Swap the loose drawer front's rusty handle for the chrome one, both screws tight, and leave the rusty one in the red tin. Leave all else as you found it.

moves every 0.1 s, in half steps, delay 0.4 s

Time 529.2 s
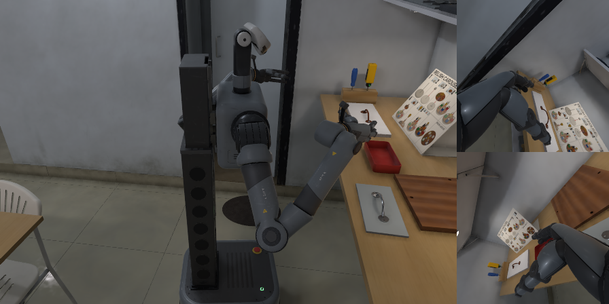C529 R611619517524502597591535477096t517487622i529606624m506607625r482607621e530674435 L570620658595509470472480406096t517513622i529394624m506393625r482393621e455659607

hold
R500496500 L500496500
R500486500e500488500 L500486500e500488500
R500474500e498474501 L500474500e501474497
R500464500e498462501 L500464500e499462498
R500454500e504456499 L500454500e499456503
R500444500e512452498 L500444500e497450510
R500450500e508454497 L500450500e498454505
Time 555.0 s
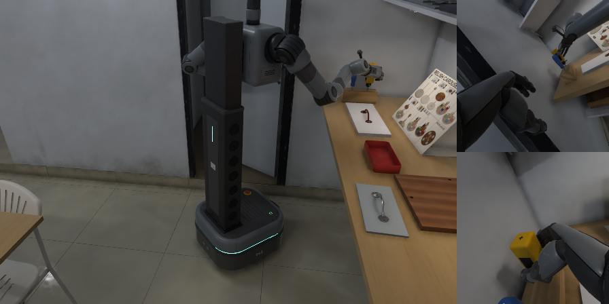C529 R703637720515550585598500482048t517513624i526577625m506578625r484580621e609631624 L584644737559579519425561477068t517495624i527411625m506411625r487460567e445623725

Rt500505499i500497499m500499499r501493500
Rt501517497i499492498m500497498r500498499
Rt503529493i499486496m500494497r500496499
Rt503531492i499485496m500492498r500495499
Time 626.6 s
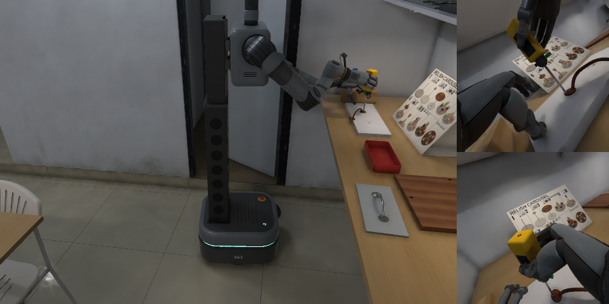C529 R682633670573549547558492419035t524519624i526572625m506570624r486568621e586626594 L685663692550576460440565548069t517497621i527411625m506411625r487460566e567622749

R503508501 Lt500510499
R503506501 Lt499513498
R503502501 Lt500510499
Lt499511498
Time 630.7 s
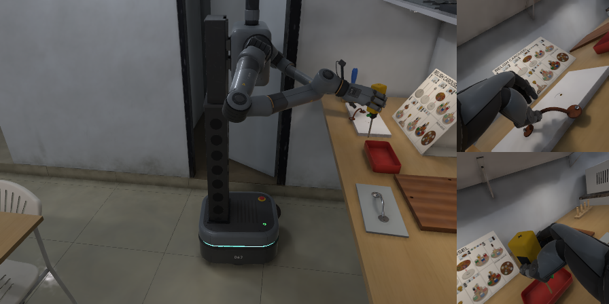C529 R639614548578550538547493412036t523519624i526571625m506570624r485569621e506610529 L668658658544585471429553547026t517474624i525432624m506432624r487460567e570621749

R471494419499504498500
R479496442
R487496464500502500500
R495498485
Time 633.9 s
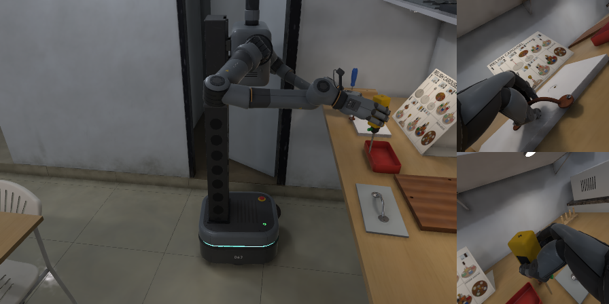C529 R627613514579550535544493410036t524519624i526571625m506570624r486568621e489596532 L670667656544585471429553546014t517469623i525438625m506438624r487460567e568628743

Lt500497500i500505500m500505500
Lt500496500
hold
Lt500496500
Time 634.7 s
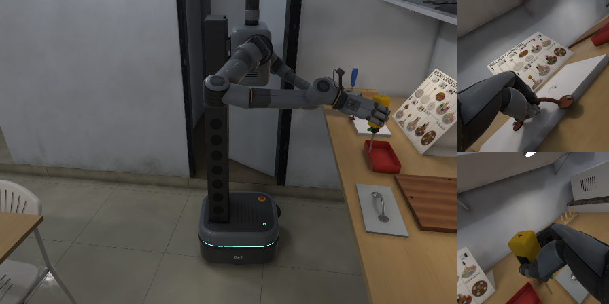C529 R627613514579550535544493410036t524519624i526571625m506570624r486568621e489596532 L671667656544585471429553546000t517461624i524448625m506449625r487460567e568628742

L501478502r500500497
L499458503r500499498
L498456501i500504499m500502500r500499498
L500466500
L500480500
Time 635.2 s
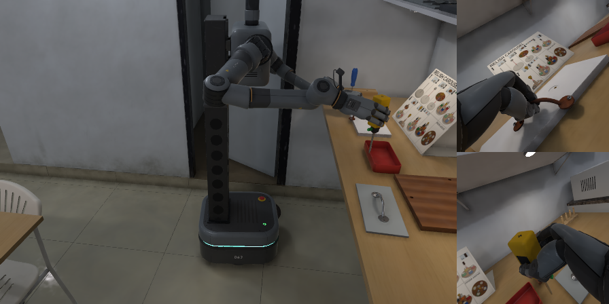C529 R627613514579550535544493410036t524519624i526571625m506570624r486568621e489596532 L671666656544585471429553546000t517460623i524448625m506450624r487460564e569628743

hold
Lt501496499
hold
hold
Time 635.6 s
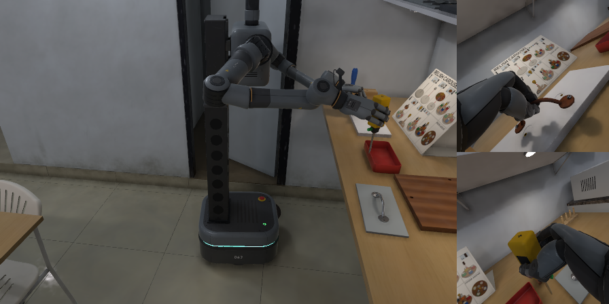C529 R627613514579550535544493410036t524519624i526571625m506570624r486568621e489597532 L671658656544585471429553546000t517461624i524449625m506451624r487459562e571622746

hold
hold
hold
hold
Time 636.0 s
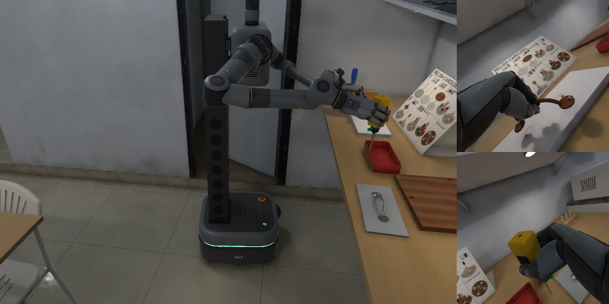C529 R627613514579550535544493410036t524519624i526571625m506570624r486568621e489596532 L671658656544585471429553546000t517461624i524449625m506451624r487459562e572622747

L512494498
Rt500530491r500496499 L524490489
L529488464
L532492435500498500500e548504451
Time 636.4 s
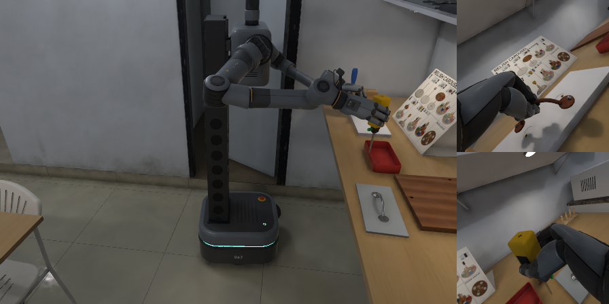C529 R627613514579550535544493410036t524519624i526571625m506570624r486568621e489596532 L671658656544585471429553546000t517461624i524449625m506451624r487459562e572622747

L529494411e550510431
L525496399502496499500e544516416
L523498394501496497500e539518407
L522498396501496497500
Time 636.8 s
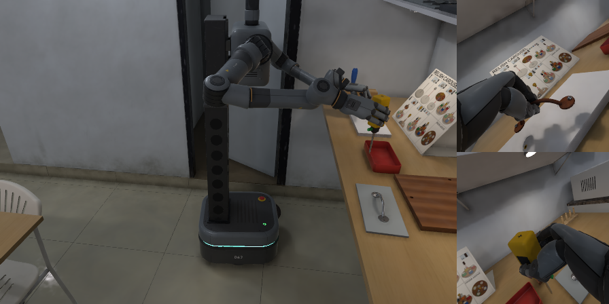C529 R627613515579550535544493410036t523519624i526571625m506570624r486568621e489597532 L677657649544585471428553546000t517461624i524449625m506451624r487459562e579622740

L520500403
L516502415500496500500
L511512447
L504520477
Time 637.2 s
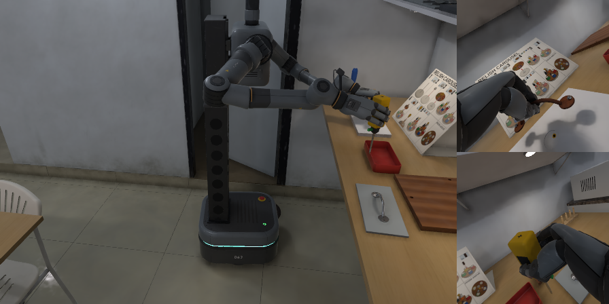C529 R627613514579550535544493410036t523519624i526571625m506570624r486568621e489597532 L683656626546585473428553544000t517461624i524449625m506451624r487459562e588625721

L501516496
hold
R499496503
hold
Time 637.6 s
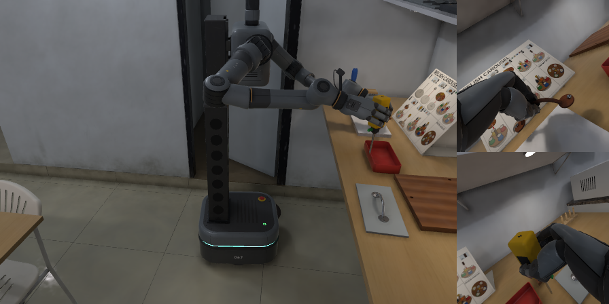C529 R627613514579550535544493410036t523519624i526571625m506570624r486568621e489596532 L685658614546585474427553543000t517461624i524449625m506451624r487459562e590626708

hold
L499498503
hold
hold
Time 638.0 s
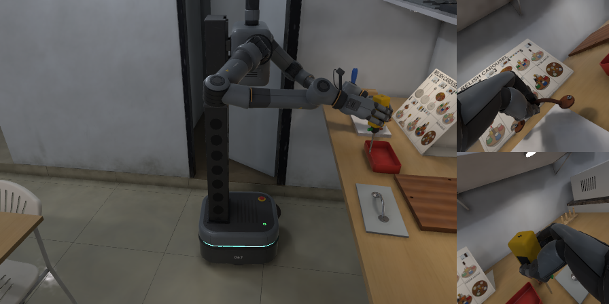C529 R627613514579550535544493410036t523519624i526571625m506570624r486568621e489596532 L685660613546585474427553543000t517461624i524449625m506451624r487459562e590627706

R498498501
L500504500
L501514502
L501520502t500495498
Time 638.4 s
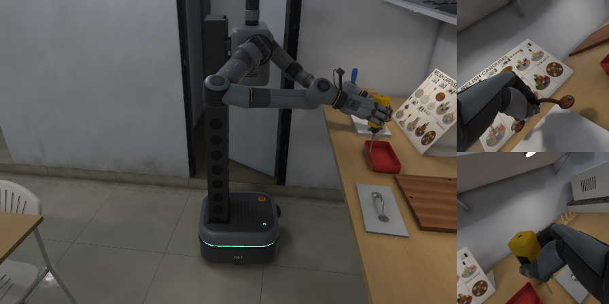C529 R627613515579550535544493410036t523519624i526571625m506570624r486568621e489596532 L685660614546585474427553543000t517461624i524449625m506451624r487459562e589627706

Rt502530491m500492497 L499520503
L498518501
L498516501e499502496
L500512500t500498500i500501500
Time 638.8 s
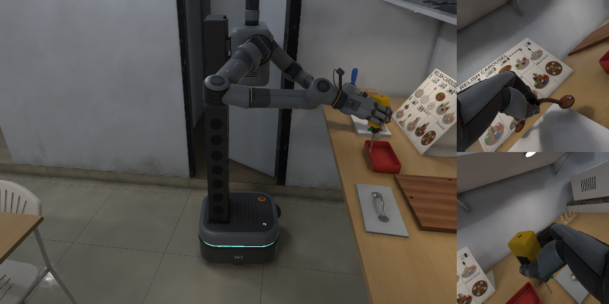C529 R627613514579550535544493410036t523519624i526571625m506570624r486568621e489596532 L685662614546585474427553543000t517461624i524449625m506451624r487459562e589627706

Lt500499500i500501500m500501500
Lt500501500i500499500m500499500
L499500503t500501500i500498500m500498500
Lt500502500i500497500m500497500
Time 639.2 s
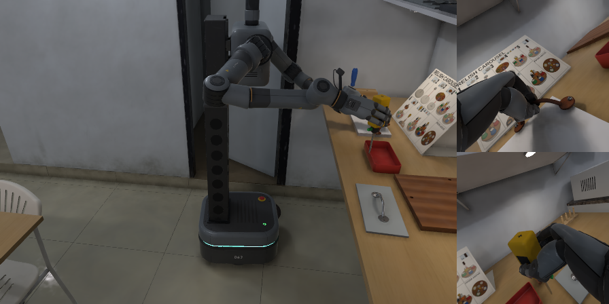C529 R627613514579550535544493410035t523519624i526571625m506570624r486568621e489596532 L685666614546585474427553543000t516461623i524449625m506451624r487459562e588629704

Lt500502500i501494501m500496500
Lt501508499i501486499m500489500r500500502
Lt501514499i502480497m500485500r500501503
Lt501511500i501485498m500486500r500501504
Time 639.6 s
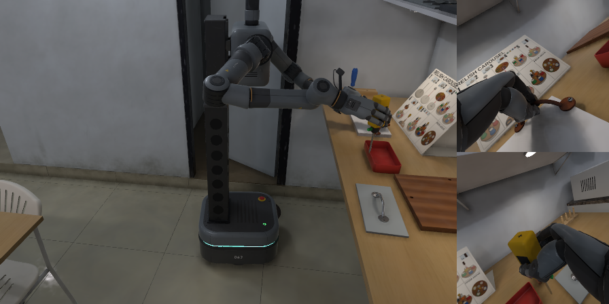C529 R627613514579550535544493410035t523519624i526571625m506570624r486568621e489596532 L685666613546585474427553543000t516464624i524450625m506450624r487459562e588629704

Lt500505500
Li500498501r500500502
Lt500498500i500500501
Li500501501
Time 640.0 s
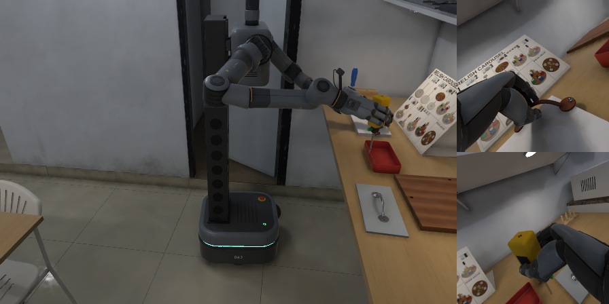C529 R627613514579550535544493410035t523519624i526571625m506570624r486568621e489596532 L686666614546585474427553543020t517473623i525436623m506438624r487460564e588629704

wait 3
R500498511 L493488505
R501498525500496500500 L488474509
R501496549500492500500 L488448509
R501496568500490500500 L490426512500498500500
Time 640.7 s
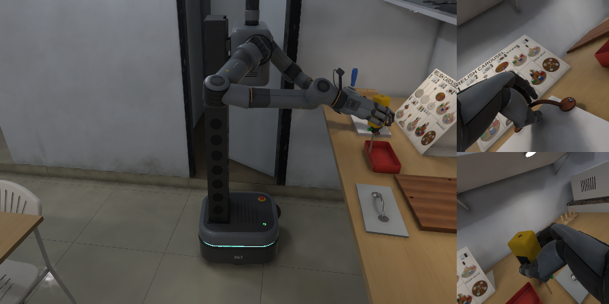C529 R627613514579550535544493410035t523519624i526571625m506570624r486568621e489596532 L686666614546585474427553543026t517474623i525432625m506432624r487460566e588629704

R504498582500488500500e501506502 L485432535500488500500
R505498592500486500500e506504498 L483452564500476500500
R504498588500486500500 L480474586500468500500e474512552
R502496576500486500500 L477488595500464500500e466516548
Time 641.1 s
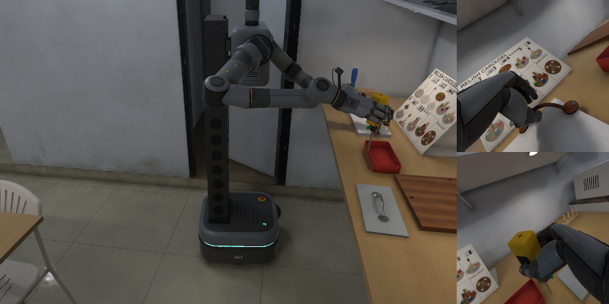C529 R627613522578550538547493412035t523519624i526571625m506570624r486568621e488598532 L684658615546585474427553543026t517474623i525432625m506432624r487460566e590626710

R501498555500490500500 L477494600500462500500e460520542
R501498532 L477496600500462500500e458520536
R501498515500498500500 L476496598500462500500e461518533
L478496597502462499500e462514531
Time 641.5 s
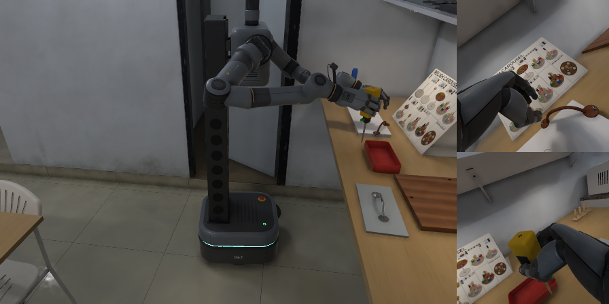C529 R628613538575550544554493416035t523519624i526571625m506570624r486568621e489600532 L680649627550585481421553531026t517474623i525432625m506432624r487460566e587627719

L478498599502460499500e463512528
L478496599500460500500e465510526
L478496599500462500500e466510523
L477496600500462500500e467508520
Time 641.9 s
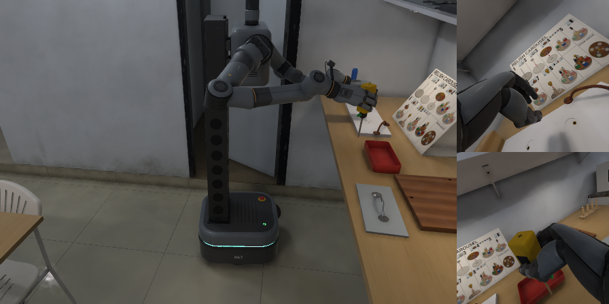C529 R628613547572550548558493419035t524519624i526571625m506570624r486568621e491601532 L675648649553585495416553508026t517474623i525432625m506432624r487460566e578631727

R498498501 L477496602500460500500e469506520
L479496601502460499500e472504517
L479498601502462499500e474504516
L480498599500462500500e476504515
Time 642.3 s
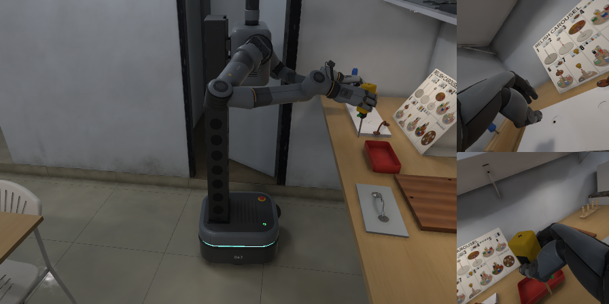C529 R628613547572550548558493419035t524519624i526571625m506570624r486568621e491600532 L670647670552585510417553485026t517474623i525432625m506432624r487460566e570633733

L480496592500464500500e481502511
L483496583502468499500e484500510
L488498560502476499500e489500506
L492500537500484500500
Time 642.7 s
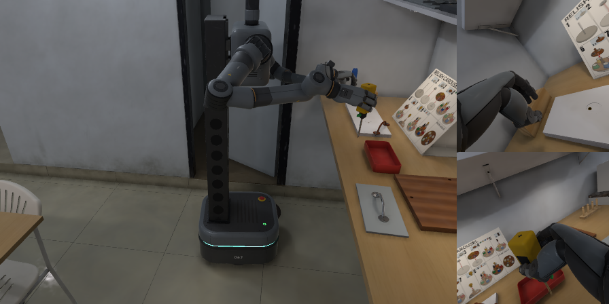C529 R628613547572550548558493419035t524519624i526571625m506570624r486568621e491601532 L665646695547585525426553459026t517474623i525432625m506432624r487460566e562634739

L496500518
hold
hold
hold
